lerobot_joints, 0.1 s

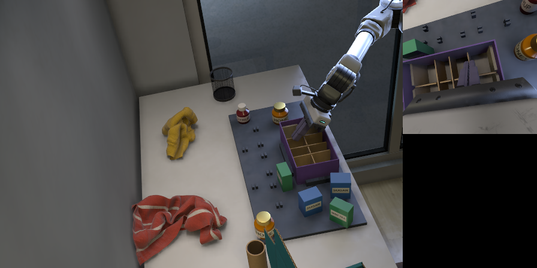R joints 93 94 -92 126 -118 65 59, 702 -236 64, 56 -18 -81, -31 -95 0, 1. Torso joints 562. Base. Camera 1277 730 1094, -21 -73 -65, -90 41 -16
{"j1.pos": 93.0, "j2.pos": 94.3, "j3.pos": -91.8, "j4.pos": 126.0, "j5.pos": -118.0, "j6.pos": 64.7, "j7.pos": 58.9, "grip.pos": 1, "t1.pos": 562.0, "forward.pos": 0.0, "left.pos": 0.0, "turn_left.pos": 0.0}

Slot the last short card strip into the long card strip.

{"j1.pos": 93.0, "j2.pos": 94.2, "j3.pos": -91.8, "j4.pos": 126.1, "j5.pos": -118.0, "j6.pos": 64.7, "j7.pos": 59.0, "grip.pos": 15, "t1.pos": 562.0, "forward.pos": 0.2, "left.pos": 0.0, "turn_left.pos": 0.0}
